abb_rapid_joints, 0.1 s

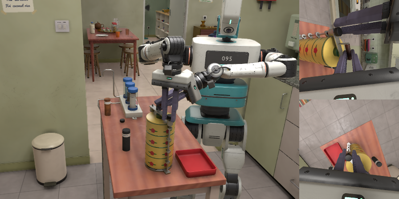R joints 101 27 -81 53 88 -106 43, 601 -262 252, 2 -1 -100, -29 -96 0, 22. L joints 97 -4 -95 79 60 -28 -46, 519 -302 266, 40 -81 -43, 22 -38 90, 16. Torso joints 389. Base. Camera 1557 -257 682, -93 -7 -36, -9 100 3
T_ROB_R: MoveAbsJ [101.1,27.3,-80.8,52.5,88.2,-106.5,42.7], vmax, fine, tool0;
T_ROB_R: g_MoveTo 22.1;
T_ROB_L: MoveAbsJ [96.5,-3.7,-94.9,79.0,60.1,-28.1,-46.2], vmax, fine, tool0;
T_ROB_L: g_MoveTo 15.6;
Set_torso [389.1];
Set_base [0.0,0.0,0.0];

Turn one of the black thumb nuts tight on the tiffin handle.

T_ROB_R: MoveAbsJ [100.4,27.0,-79.4,52.4,88.0,-108.1,70.3], vmax, fine, tool0;
T_ROB_R: g_MoveTo 17.9;
T_ROB_L: MoveAbsJ [96.4,-3.8,-95.3,77.7,60.0,-27.0,-47.7], vmax, fine, tool0;
T_ROB_L: g_MoveTo 9.9;
Set_base [0.1,0.0,0.0];
